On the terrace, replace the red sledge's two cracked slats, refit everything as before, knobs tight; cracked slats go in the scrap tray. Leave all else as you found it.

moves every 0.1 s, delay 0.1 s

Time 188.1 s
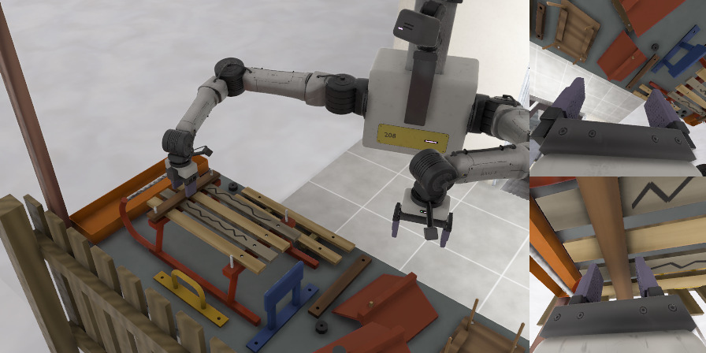C538 R432778588500600500575500434052e470714658 L583717469500600500406500533094e658683499

R500510500
hold
hold
R500500500500500500472
hold
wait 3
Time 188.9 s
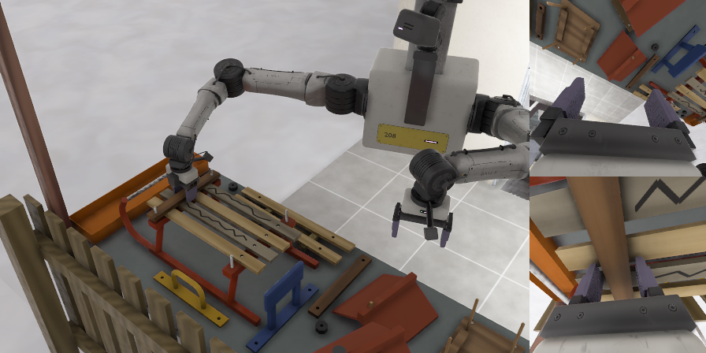C538 R432782588500600500575500434052e470715657 L582717469500600500406500533094e658683499

hold
hold
hold
R500499500
R500494500
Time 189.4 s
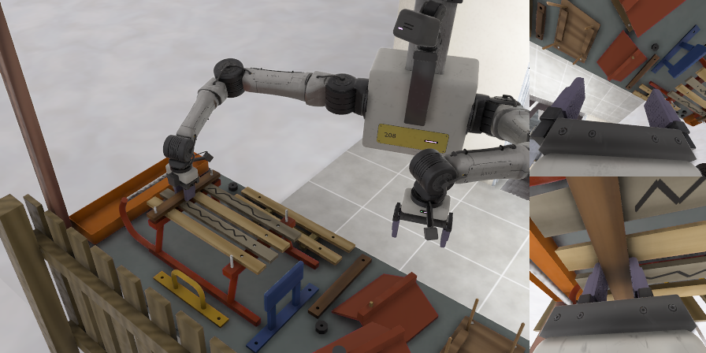C538 R432782588500600500575500434035e470715657 L582717469500600500406500533094e658683499

R500487500
R500480500
R499477500
R499479500
R500484500
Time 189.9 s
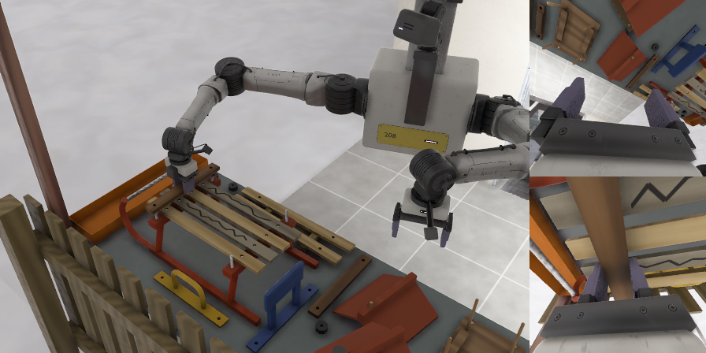C538 R432774588500600500575500434035e471714659 L583717469500600500406500533094e658683499

R500491500
hold
hold
hold
R505496498500499500500
R511493495500498500500
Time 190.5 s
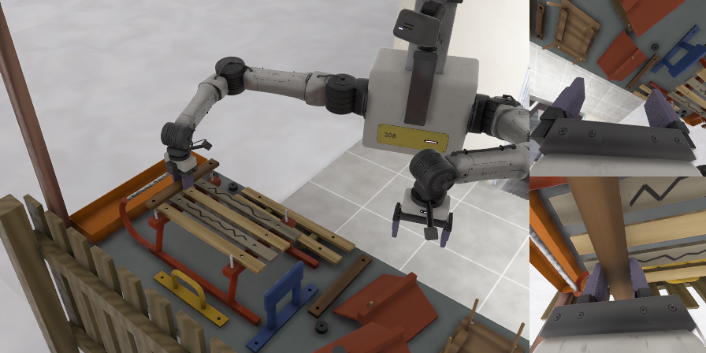C538 R432771588500600500575500434035e471714659 L583717469500600500406500533094e658683499

R523488490500497500500
R533485486500496500500
R542485482500495500500
R546488480500495499500
R549492479500496499500
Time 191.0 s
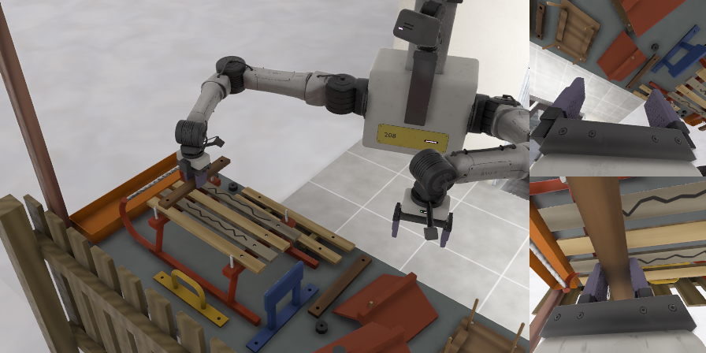C538 R446765582499600500579500439035e471713660 L583717469500600500406500533094e658683499

R550495479500496499500
R550497479500496500500
R550499478500496500500
R549501478500497499500
R549502479500497499500
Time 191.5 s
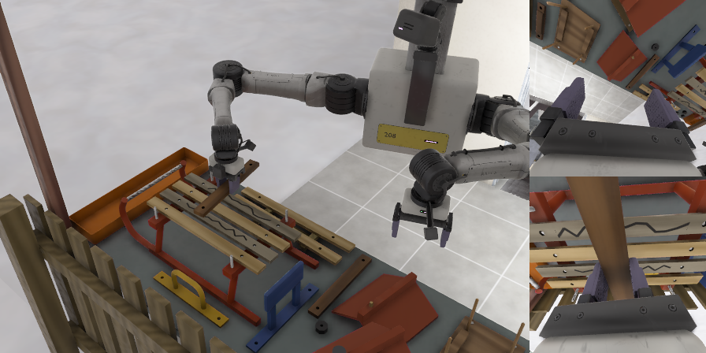C538 R471762571499600500584500445035e468714652 L583717469500600500406500533094e658683499

R550504479500497500500
R550505479500496500500e494503463 Le500500500
R550505478500496499500e495501458
R549504478499497500500e498503455
R549506479500497500500e500505451
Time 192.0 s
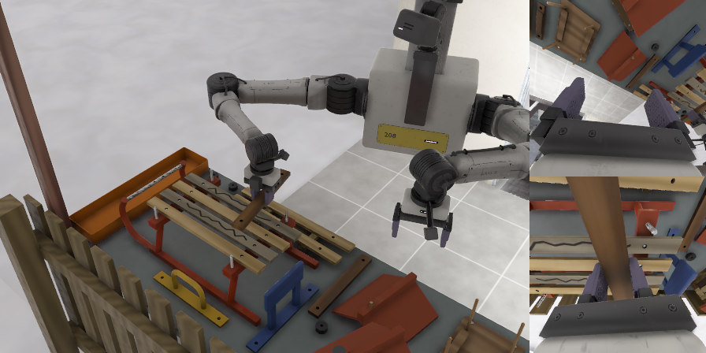C538 R497764559500600500587500450035e465715634 L583717469500600500406500533094e658683499

R549507479500496500500
R548506479500496499500
R549506478500495499500
R549508477500495500500
R547510477500496500500
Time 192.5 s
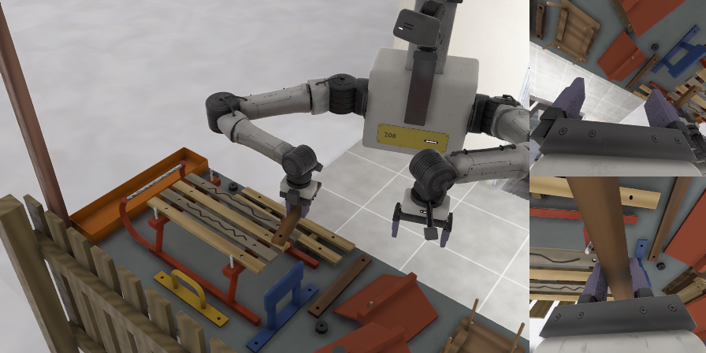C538 R523768547500600500590500456035e467719606 L582717469500600500406500533094e658683499

R544515476e520509449
R540522475500503500500
R534530476499509500500
R527538478499513499500
R520545482500515499500
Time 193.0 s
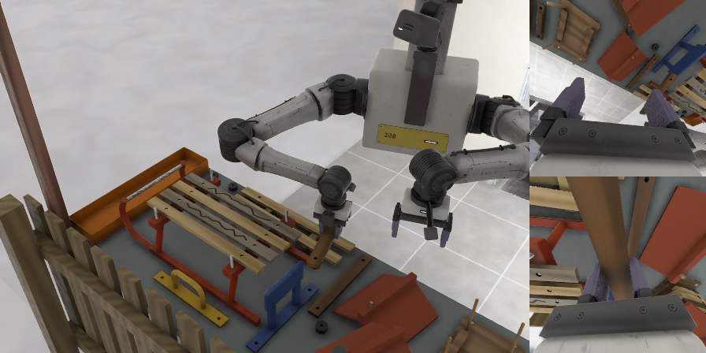C538 R545778534500600500589500454035e477726579 L582717469500600500406500533094e657683499

R515549485500514500500
R510551489499511500500
R506551492499508500500e513525495
R503545496500506500500
R501537498
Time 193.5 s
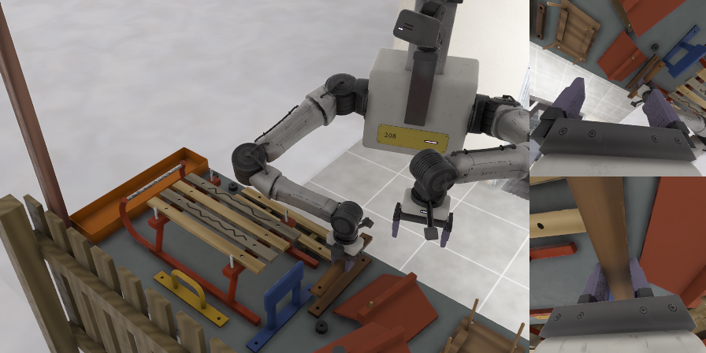C538 R553804526500600500577500436035e486741571 L583717469500600500406500533094e658683499

R499527499
R499519500
R499514500
R499511500
R499506500
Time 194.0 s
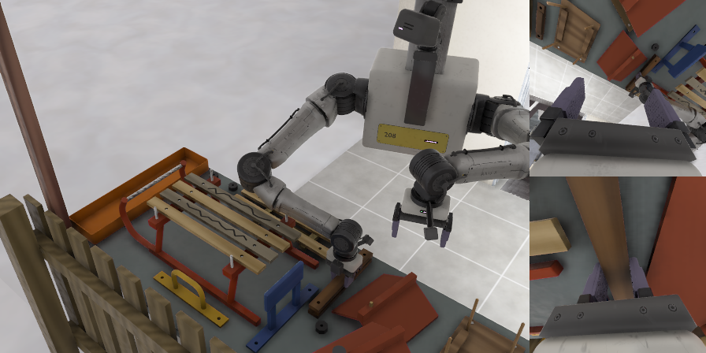C538 R553818525500600500575500434035e490748571 L582717469500600500406500533094e658683499

hold
hold
R500500500500500500517
hold
hold
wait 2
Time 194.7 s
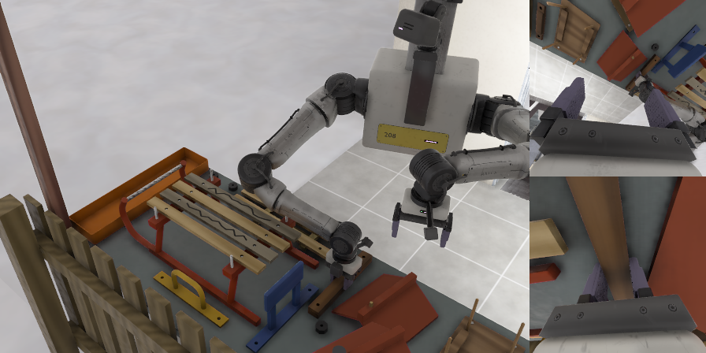C538 R553819525500600500575500434036e490749572 L582717469500600500406500533094e658683499

hold
R500499500
R500494500
R499485500500499500500
R496472499500493500500
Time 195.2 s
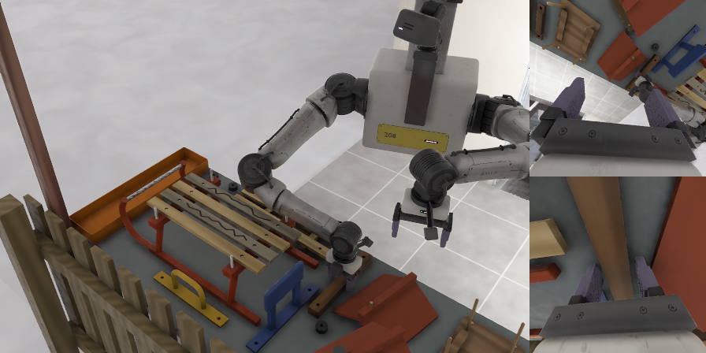C538 R553818526500600500575500434052e490749572 L583717469500600500406500533094e658683499

R491461498500486500492
R486453498500480500500e485467502
R481450500500475500500
R477450503500474500500
R473452505500474500500
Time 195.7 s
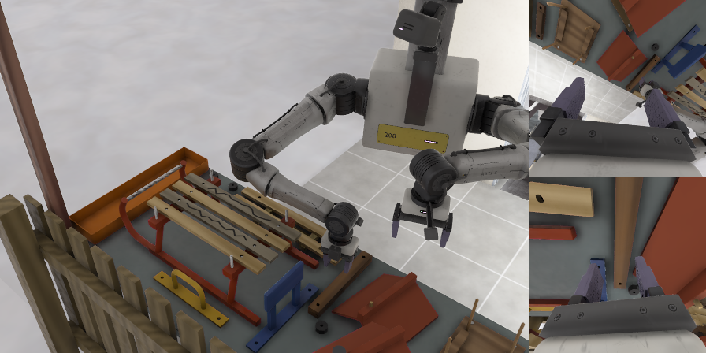C538 R548798525500600499590500457050e483736573 L583717469500600500406500533094e658683499

R468457509501476500500
R464463514501478500500
R460470519500481501500
R457476523500483501500e477481547
R456481526500484500500e481483549
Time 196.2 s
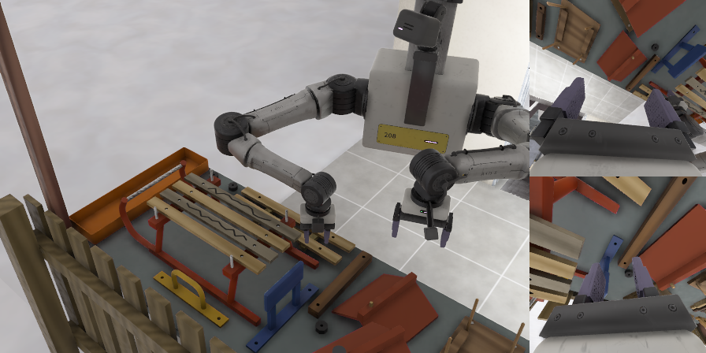C538 R530776531500600499600500498044e472722589 L582717469500600500406500533094e658683499

R455485528500485500500
R455489531501485500500
R456491532501484500500
R456494533500483500500
R457496534500482500500
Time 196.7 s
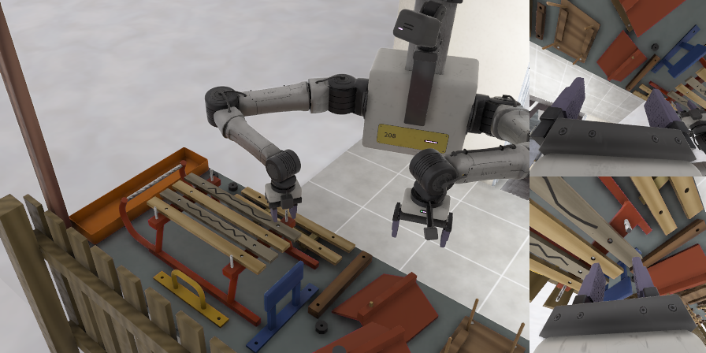C538 R507769547500600500596500526044e465716617 L582717469500600500406500533094e658683499

R458499536500480501500
R459501537500479501500
R460503537500478500500
R463505536501478500500
R470506530500481501500
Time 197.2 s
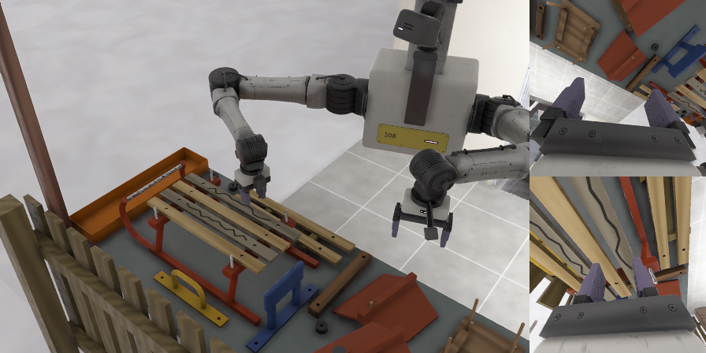C538 R486768567500600499581500559044e467715646 L583717469500600500406500533094e658683499

R478505523500485501500
R487503513500491500500
hold
R499500500
hold
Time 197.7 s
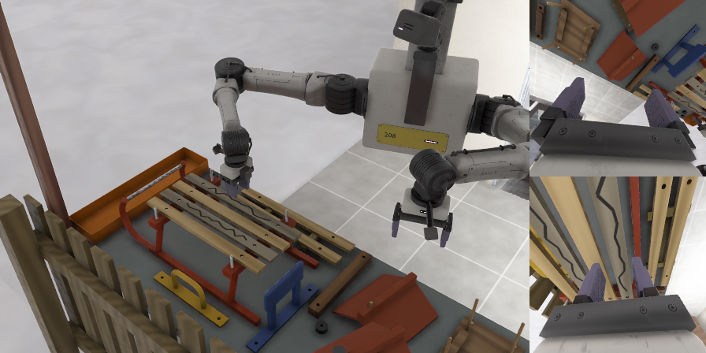C538 R476770577500600499566500575044e470714658 L582717469500600500406500533094e658683499

hold
hold
R500500500
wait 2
R500507500
R500516500
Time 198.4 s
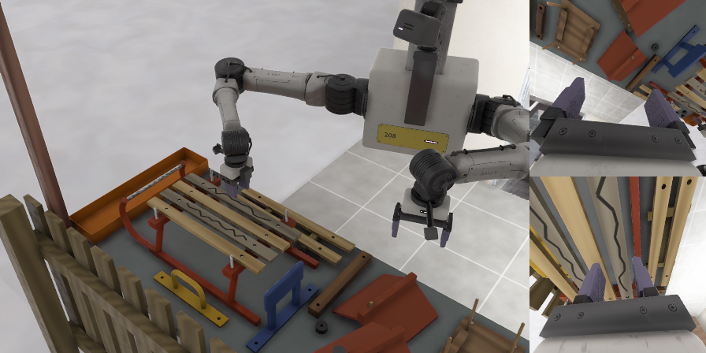C538 R476770577500600499566500575044e470714658 L582717469500600500406500533094e658683499

R500526500
R500532500
R500529500
R500520500
R500510500
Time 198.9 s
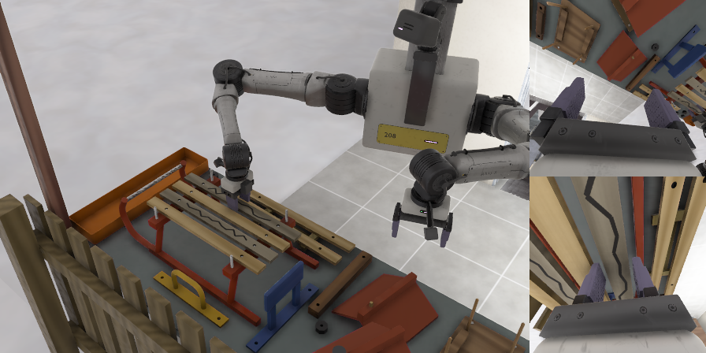C538 R476784577500600500566500575044e469715656 L583717469500600500406500533094e658683499

hold
hold
R500499500500500500480
hold
hold
hold
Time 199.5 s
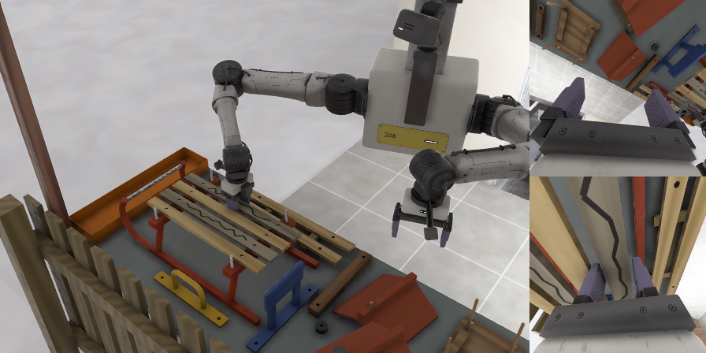C538 R476785577500600500566500575041e469715655 L582717469500600500406500533094e658683499

hold
hold
R500499500
R500495500
R500490500
R500487500
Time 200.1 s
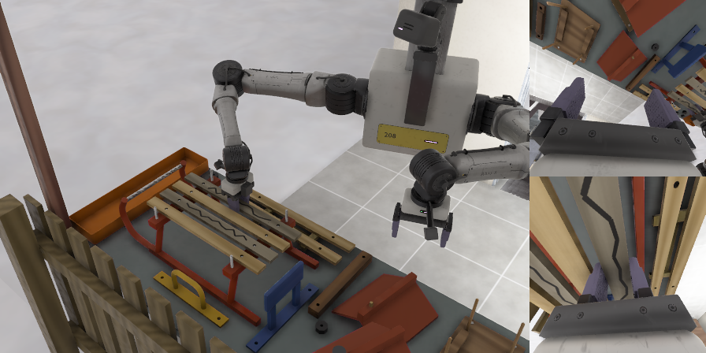C538 R476785577500600500566500575035e469715655 L583717469500600500406500533094e658683499

R500488500
R499492500
hold
hold
hold
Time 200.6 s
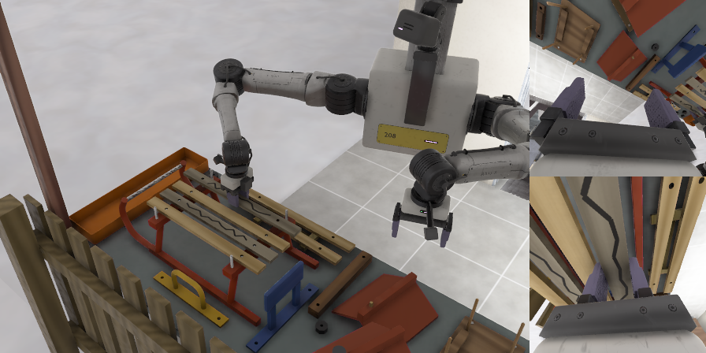C538 R476780577500600500566500575035e470714657 L583717469500600500406500533094e658683499

R501500499
R503500496500499500500 B499498498
R505500493 B498496496
R505499491500499500500 B498495493
R507499488500498500500 B498494491
R510500483500497500500 B497492489
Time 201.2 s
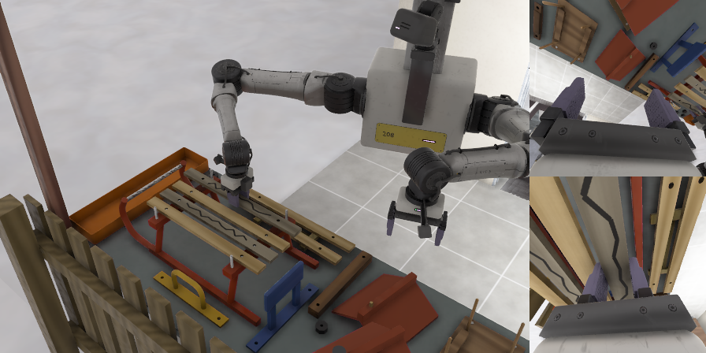C538 R476780577500600500566500575035e468715656 L579717471500600500406500534094e655683499

R512500481500497500500 B496490488
R513499480500497500500 B496489486
R515499477500497500500 B495488485
R517500474500497500500e494503470 B495486483
R518500474500497500500e494501468 B495485482
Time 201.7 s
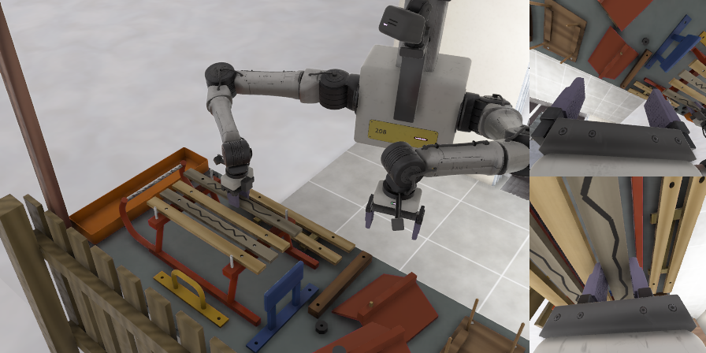C538 R476780577500600500565500576035e463717656 L568717476500600500408500539094e646683501

R518499473500496500500e495501467 B495485481
R519499473500496500500e496503466 B495485481
R521500472500496500500e496502467 B496484481
R521500471499496500500 B496484480
R520499472500496500500 B495484480
